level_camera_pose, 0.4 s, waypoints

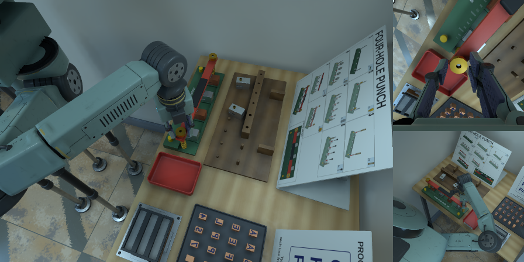R -85 574 358, 0 100 0, 94 0 34, 37. Base. Camera 687, -6 85 52, 100 7 0
R479643339500600500594500534037 B500500500

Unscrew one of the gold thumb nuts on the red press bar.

R479644340500600500583500444037
